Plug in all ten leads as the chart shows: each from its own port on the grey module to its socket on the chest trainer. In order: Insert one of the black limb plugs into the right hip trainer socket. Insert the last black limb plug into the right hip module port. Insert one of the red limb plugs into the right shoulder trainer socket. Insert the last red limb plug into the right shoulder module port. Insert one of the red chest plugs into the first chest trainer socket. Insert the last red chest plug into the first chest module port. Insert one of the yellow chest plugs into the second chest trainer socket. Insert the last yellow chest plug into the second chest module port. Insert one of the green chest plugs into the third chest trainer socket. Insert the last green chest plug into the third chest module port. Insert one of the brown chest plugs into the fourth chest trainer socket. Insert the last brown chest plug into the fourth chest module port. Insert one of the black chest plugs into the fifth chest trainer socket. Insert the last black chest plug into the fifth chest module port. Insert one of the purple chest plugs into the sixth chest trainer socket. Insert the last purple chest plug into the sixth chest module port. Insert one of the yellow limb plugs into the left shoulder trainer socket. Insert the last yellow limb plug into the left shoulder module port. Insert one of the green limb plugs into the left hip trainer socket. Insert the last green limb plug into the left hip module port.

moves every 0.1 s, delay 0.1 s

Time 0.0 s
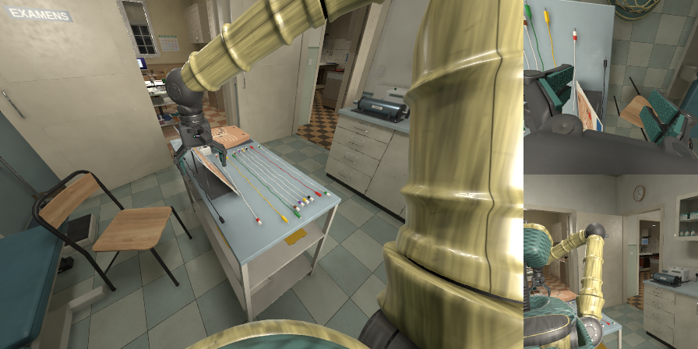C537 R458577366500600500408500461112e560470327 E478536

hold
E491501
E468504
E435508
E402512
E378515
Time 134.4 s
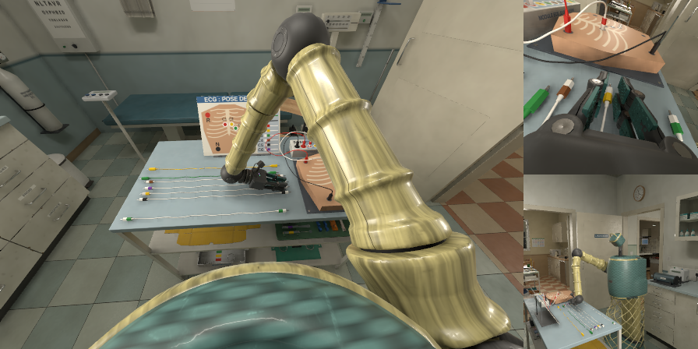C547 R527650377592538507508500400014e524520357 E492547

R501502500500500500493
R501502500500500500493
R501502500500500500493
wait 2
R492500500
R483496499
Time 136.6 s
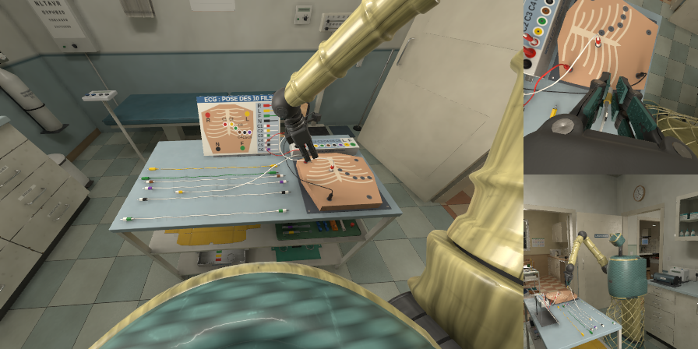C547 R554607379543590503507500400014e585469316 E492547

R560501503498500528500e574507461
R560502504498500528500e579518464
R560504505498501528500e579529467
R557504508499500526500e569534474
R551502512499500522500e552533484
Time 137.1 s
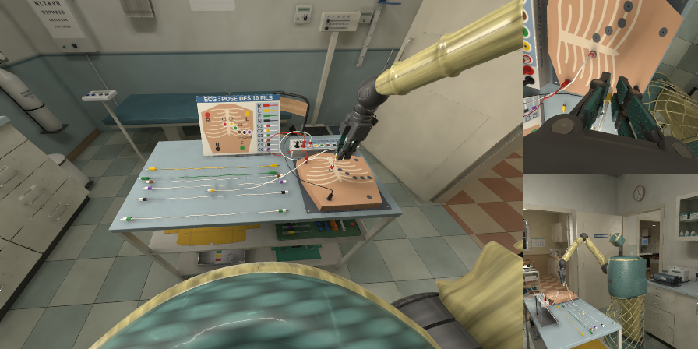C547 R586608381490600499506500400014e627475296 E492547

R539500518499500516500e539531495
R523499523499500510500e526527505
R510500525500500505500e512520513
R500505523500500502500e503515518
R496516519500500501500e501515521
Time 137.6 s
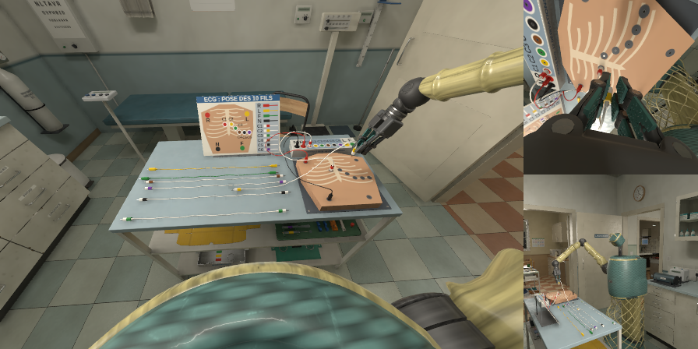C547 R604609391463593498506500400014e647491294 E492547

R496532514e501518524
R498542509e503520523
R499543504e504520520
R499537500e503517515
R498526499e502513510
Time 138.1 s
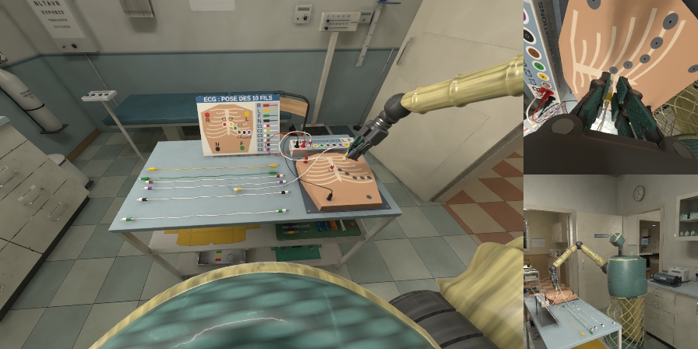C547 R603626399462592497507500400014e647501306 E492547

R499515499e502508506
R499506499e501503503
R499501499e500500501
Re499500500
hold
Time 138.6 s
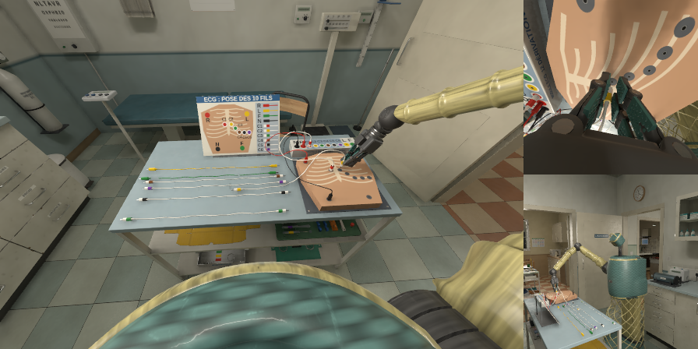C547 R603634399462592498507500400014e648505310 E492547

hold
hold
hold
R499502498
R498505497
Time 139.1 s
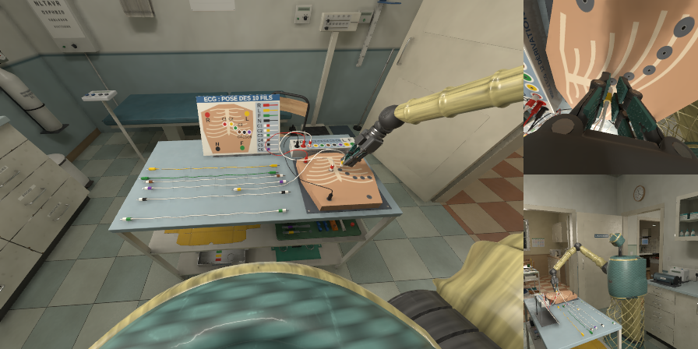C547 R603634399462592498507500400014e648505310 E492547

R498507498
R499506499
R499505499
R499505500
R499504500
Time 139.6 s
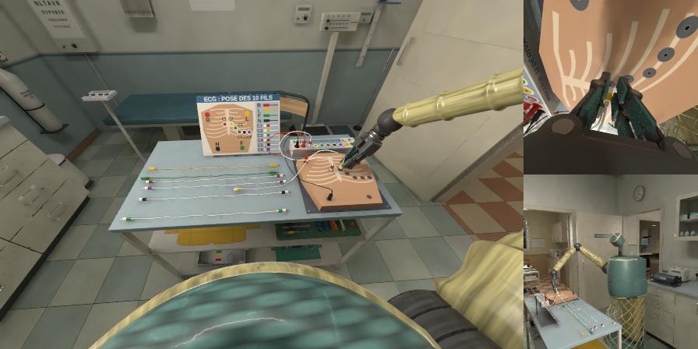C547 R603637398462592498507500400014e648506311 E492547

hold
hold
hold
hold
R499503500
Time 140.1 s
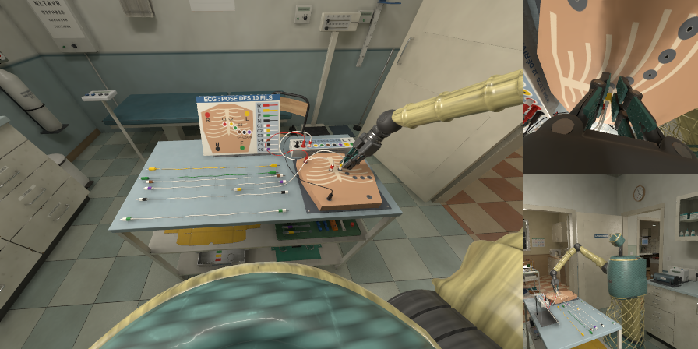C547 R603638398462592498507500400014e648507311 E492547

R499505500
R500507500
R500509500
R500511500
R500511500500500500500
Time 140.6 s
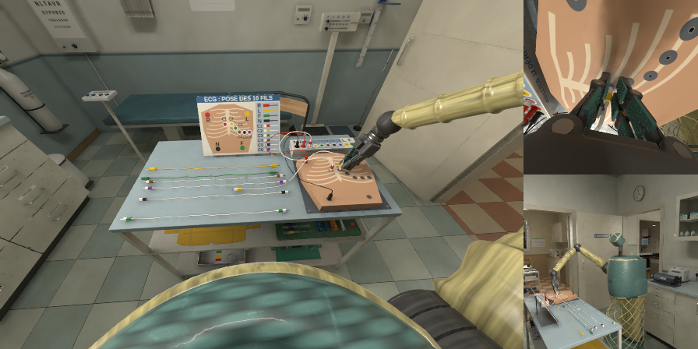C547 R603639399461592498507500400014e649508312 E492547

hold
hold
R499505500
R499502500
R499500500
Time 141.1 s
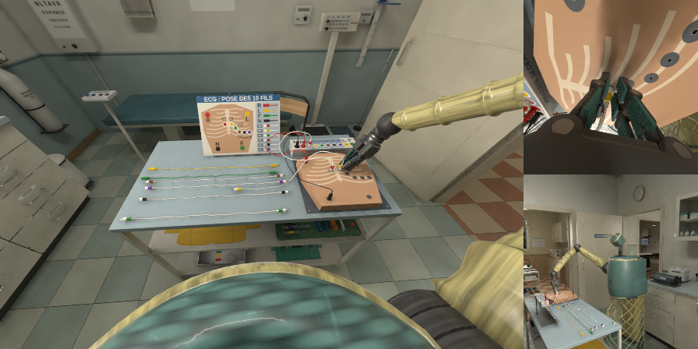C547 R603639398460592498507500400014e650509312 E492547

R499498500
R499498500501500499500
hold
hold
R500498500500500500510
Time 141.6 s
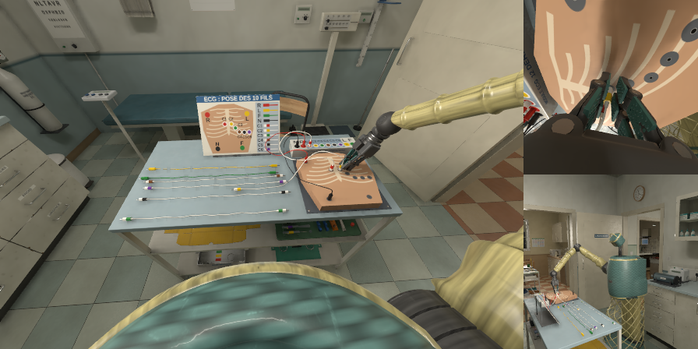C547 R603639398462592498507501400014e649508311 E492547

R500498500500500500507
hold
hold
R499499499
R501491500
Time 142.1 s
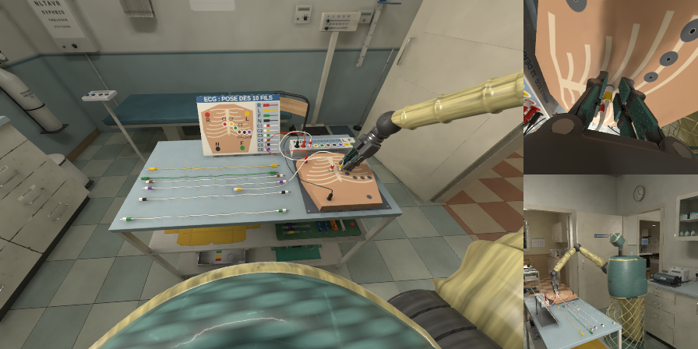C547 R603639398462592498507501400021e649508311 E492547

R504479500
R507465500500500499500
R507455499500501497500
R502446498500506493500
R494443495499511489500
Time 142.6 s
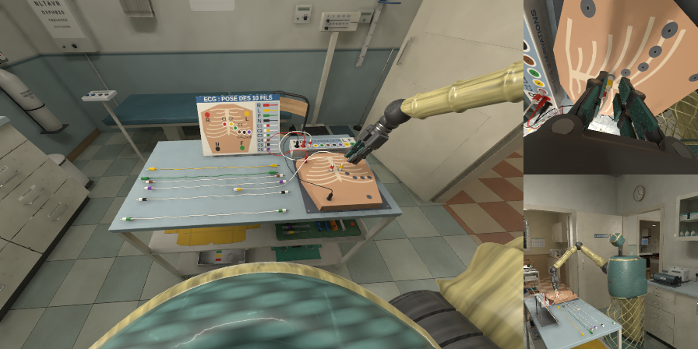C547 R606625398463593499506501400021e648500305 E492547

R479453491498518485500e447442488
R465468488497524483500e443450495
R461483488496527483500e444462503
R464493490495528485500e448473510
R467499491493528487500e445480517
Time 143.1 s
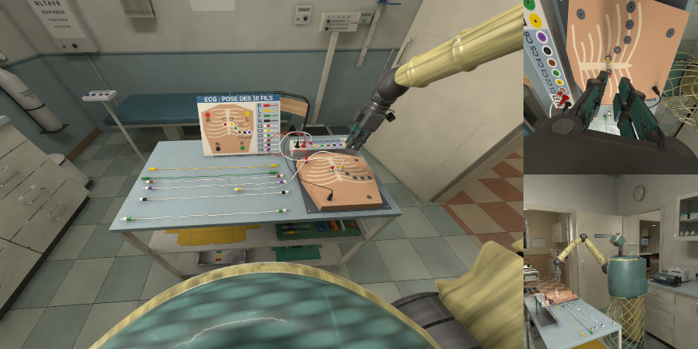C547 R595604393490599504470501405021e623474299 E492547

R467500491492528489500
R465500491492528490500
R464500492491528490500
R466502493489529491500
R467503494488529493500
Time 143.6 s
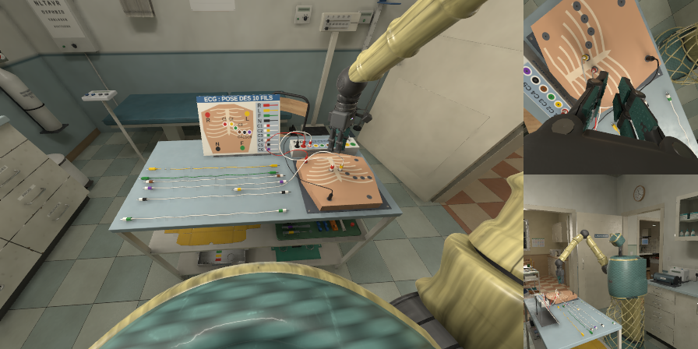C547 R576604388510599489425500434021e586465310 E492547

R467502494487528494500
R467501494487528495500
R468503495486529497500
R469504496486529499500
R471504497486529501500e499517522
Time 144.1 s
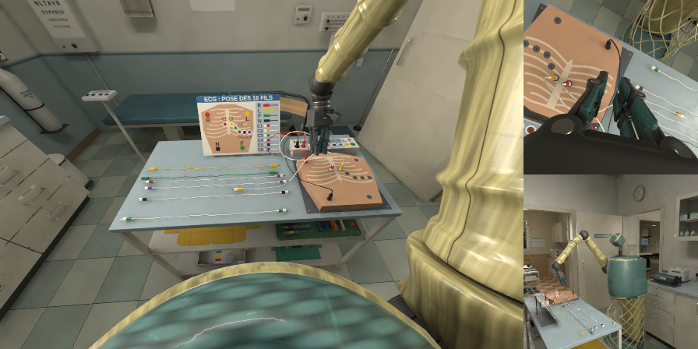C547 R558606385508592461401501483021e562470322 E492547

R471503496486529502500e513517521
R471503496486529504500e517516518
R472504496487529505500e516515515
R473505496487529506500
R473505495488529508500
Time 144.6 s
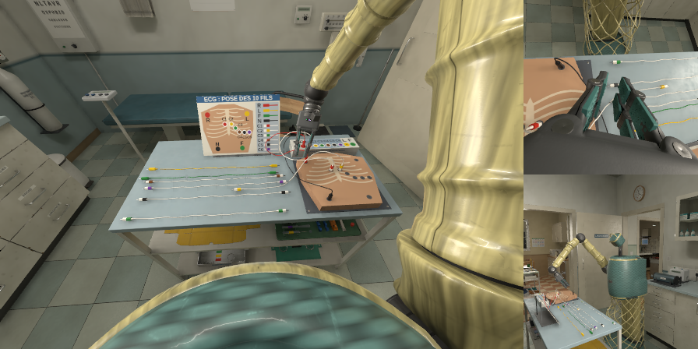C547 R543608383481580443405500532021e564478332 E492547

R475504495489530510500
R475505494490530511500
R475506494491530511500
R475507494492529512500
R473509493494530513500e543510499
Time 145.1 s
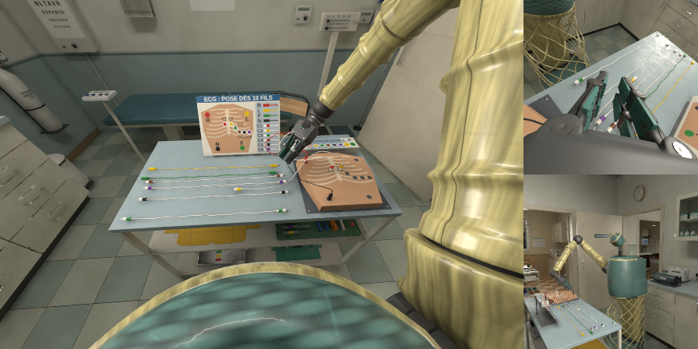C547 R527611379436560452440501580021e578483335 E492547

R470513493496530513500
R463520492498528512500
R457527492499525511500e545538515
R455535493499517507500e526544525
R456539495500508503500e504545531
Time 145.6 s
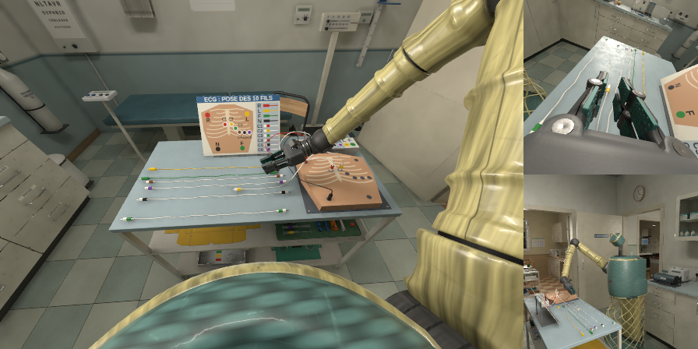C547 R510620376410541484483500598021e599494339 E492547

R460539497e491541531
R466535497e488537528
R476527498e490529521
R485519499e493521513
R492510500e497511506
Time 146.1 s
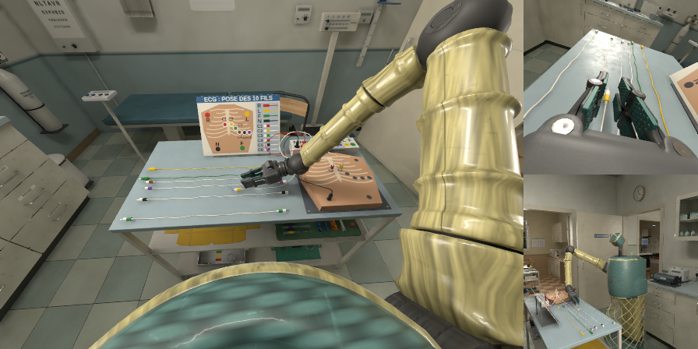C547 R487641373407537493493501600021e595515354 E492547

Re500504502
R500499500
hold
R500500500
R497504500501499500500
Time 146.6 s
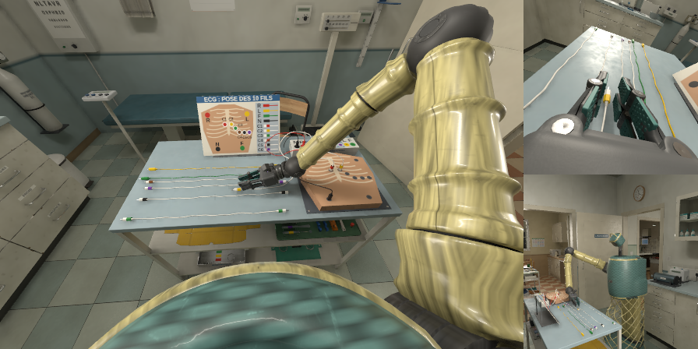C547 R485644373407537494493500600021e594518356 E492547

R494508499501498500500
R493509500500498500500
R494508500500499500500
R494508500
R494507500
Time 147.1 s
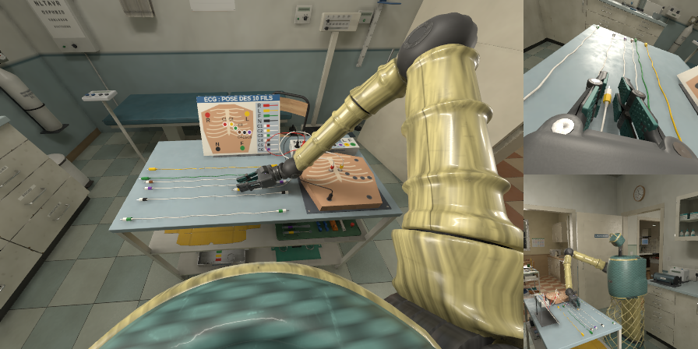C547 R483647373408537492491500600021e592521358 E492547

R495507500
R497507500
R498504501
hold
hold
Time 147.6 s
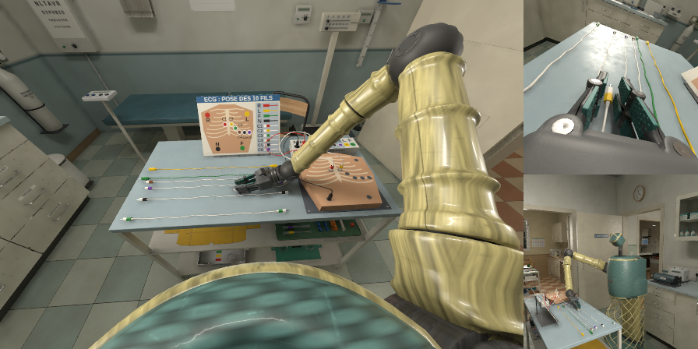C547 R481650373408537491491500600021e590525360 E492547

R499502500501500500479
Re497501501
hold
hold
hold
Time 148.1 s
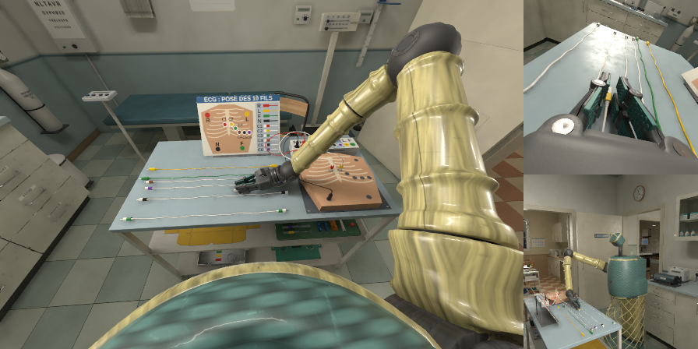C547 R481650373407537491490500600014e589524360 E492547

hold
R501493503
R503483504
R506471504500500499500
R508462504500500497500
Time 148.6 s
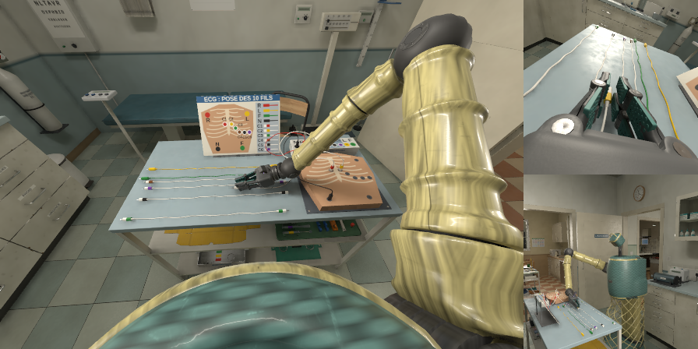C547 R482646374408537492491499600014e591521358 E492547

R508452506501499490500e507448468
R507446507502497483500e502438459
R507447507503492478500e472429455
R506454507504486476500e443429455
R506463508505482476500e432442460
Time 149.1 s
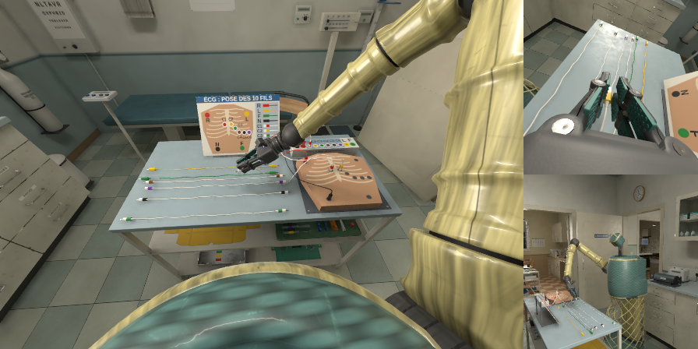C547 R486619378421560488483498599014e588492341 E492547

R509469508506479478500e428456465
R513474509507476481500e433469471
R514477509508473482500e443480476
R514481509510473484500e454487480
R516484509511473486500
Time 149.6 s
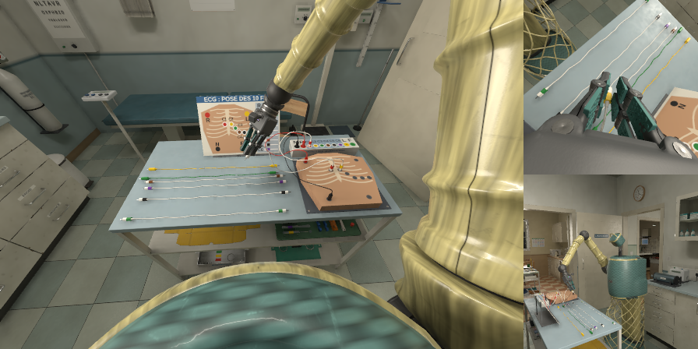C547 R493603383457586473443498582014e556470322 E492547

R519486510512472487500
R521489510513472488500
R522491511514473490500
R523493511515473492500
R524495511516473493500
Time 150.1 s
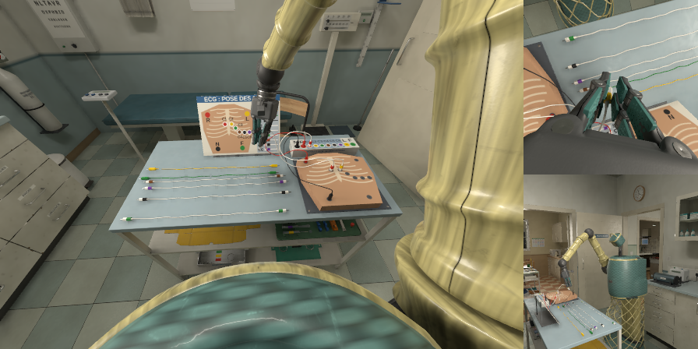C547 R504597388488598482410497543014e544465313 E492547

R526498512517473495500
R527499513517473497500
R527501513517473498500
R528501514518473500500
R529502514517472502500
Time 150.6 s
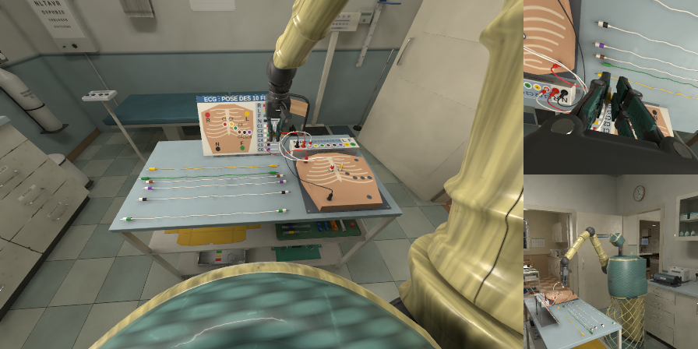C547 R518596395497599510400497493014e550460306 E492547

R531502515515472504500
R532502517513472505500
R533501520510471505500e575517508
R533501521508470504500e570523510
R532500521505469503500e566528512
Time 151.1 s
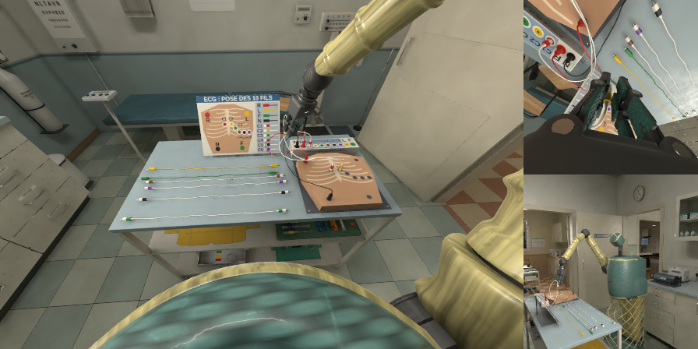C547 R535596405478594527419497442014e585463307 E492547

R532499522502468502500e565535515
R532499524501468501500
R532499525501469500500
R534499527500469500500
R536498529500469500500
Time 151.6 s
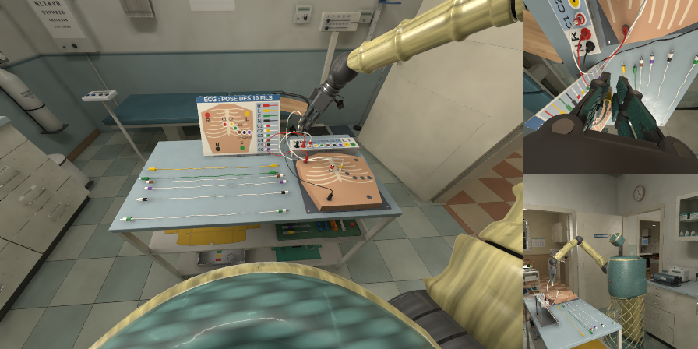C547 R552596418463592511466498406014e619483316 E492547

R541500532500473500500
R545503534500478500500
R544515532501486500500
R540530528501494499500
R528543519
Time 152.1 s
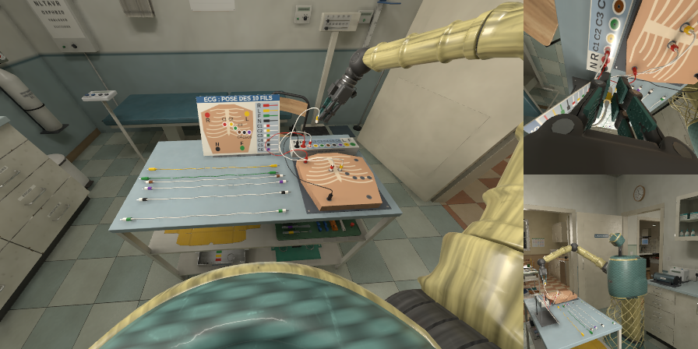C547 R575600436461592496506498400014e631506329 E492547

R514552511
R504551505
R500544501
R498533499
R498523499
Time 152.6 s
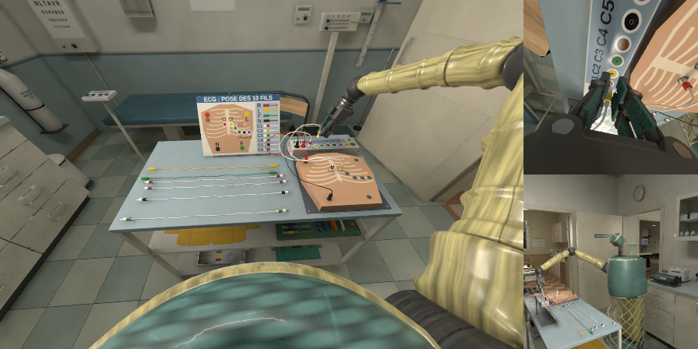C547 R582623441462592495507498400014e632520337 E492547

R499512500
hold
R499499499
hold
hold
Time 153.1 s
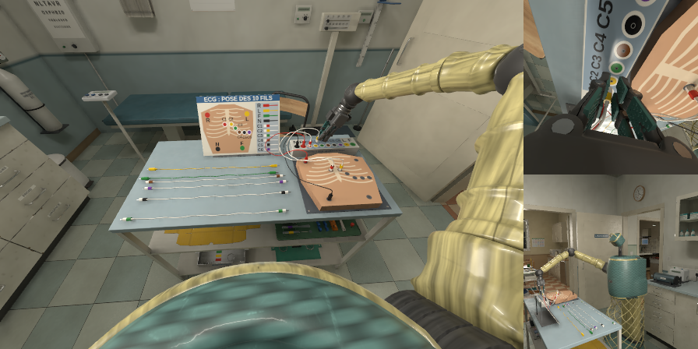C547 R582630441462592496507498400014e631522339 E492547

hold
hold
hold
R498499500
hold
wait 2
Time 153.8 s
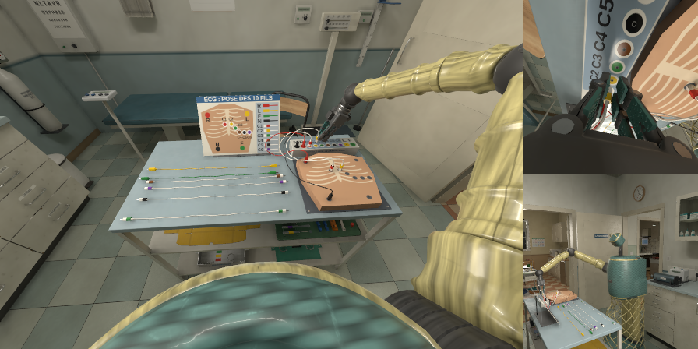C547 R581629441462592496507498400014e631522339 E492547

R500503497
R500506496499500500500
R499507497
R499507499
R499506499
R499505499
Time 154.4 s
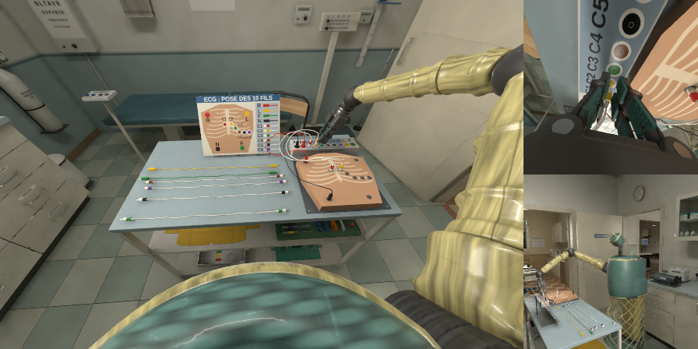C547 R581633440462592495507497400014e631524340 E492547

R499504499
hold
hold
R500503499
R500505499
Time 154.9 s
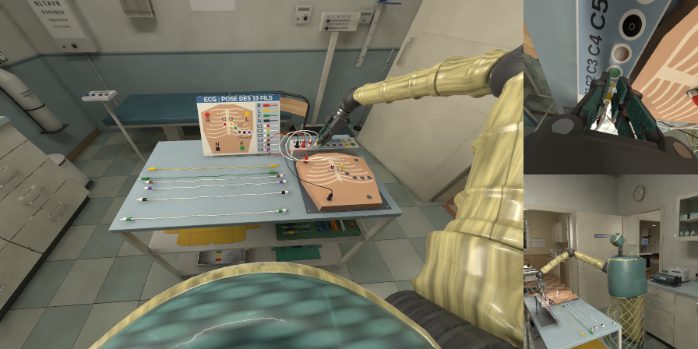C547 R581634440462592495506498400014e632524340 E492547

R500507500
R500509500
R500511499
R500512499
R500508499500500500500
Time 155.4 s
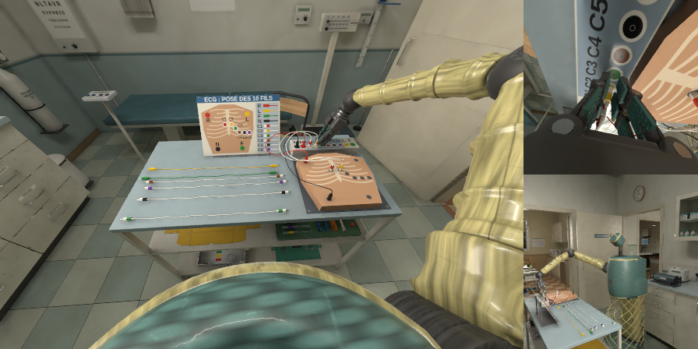C547 R582636440461592496506498400014e632526341 E492547

hold
R500505500
R500502500
R500500500499500498500
R500498500
